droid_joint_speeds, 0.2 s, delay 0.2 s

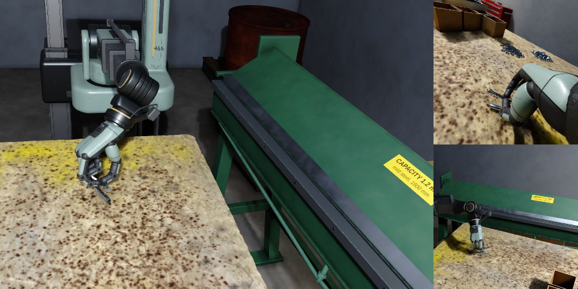R joints -1 99 109 109 -35 -74 79, 762 -86 929, 26 3 -96, 32 -95 5, 0, tips 18 37 106, 19 53 108, 7 44 63, -10 43 56. Torso joints 503. Camera 1639 -140 1544, -82 29 -49, 27 96 10

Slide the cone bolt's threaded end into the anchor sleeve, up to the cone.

[-0.02, -0.07, 0.008, 0.008, 0.04, 0.34, 0.23, 0.99, 0.000, 0.000, 0.000, 0.000, 0.000, 0.000, 0.000, 0.000, 0.000, 0.000, 0.000, 0.000, 0.000]
